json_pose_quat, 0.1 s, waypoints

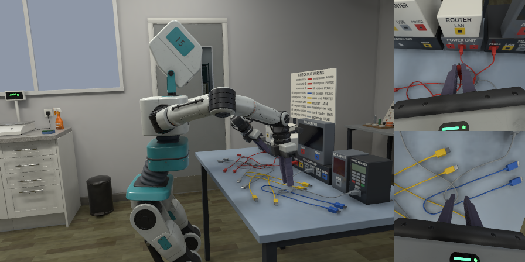R 543 -272 59, 14 2 -99, 17 -99 1, 26. L 566 164 90, 64 29 -71, 40 -92 -1, 12. Base. Camera 192 -1325 444, -1 99 -15, 100 0 -5
{"right": {"position": [0.543, -0.272, 0.059], "rotation": [0.002, -0.994, -0.085, -0.072], "gripper": 0.026}, "left": {"position": [0.566, 0.164, 0.090], "rotation": [0.082, -0.905, -0.187, -0.373], "gripper": 0.012}, "base": [0.000, 0.000, 0.000]}

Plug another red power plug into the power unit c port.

{"right": {"rotation": [0.005, -0.993, -0.085, -0.075]}, "left": {"position": [0.620, 0.136, 0.061], "rotation": [0.035, -0.919, -0.084, -0.383], "gripper": 0.000}}
